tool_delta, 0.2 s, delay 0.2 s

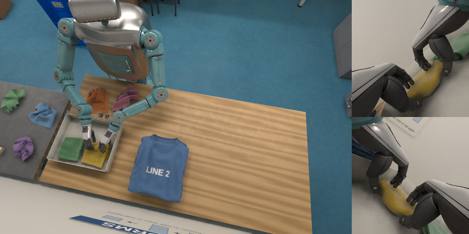R -530 1164 277, 7 88 -47, 2 -47 -88, 38, tips 15 21 124, 21 74 125, 4 73 126. L -449 1163 260, -25 88 -41, 36 48 80, 38, tips 15 -21 124, 21 -73 125, 4 -73 126. Base. Camera 1982, -1 93 37, 100 1 0

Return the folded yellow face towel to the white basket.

R502504489501501500501t500500500i500500500m500500500 L501496489499500500501t500500500i500500500m500500500 B500500500
